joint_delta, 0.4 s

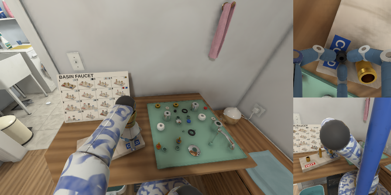R joints 72 -48 73 123 47 80 -26, 334 174 42, 0 0 -100, 99 16 0, 21, tips 0 -20 133, 16 8 132, -15 9 132. Torso joints 374. Base. Camera 25 139 570, 77 -11 -62, -14 -99 0

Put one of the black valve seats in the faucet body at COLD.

R502501506502501499500498t500504500i499500501m501499501 B500500500
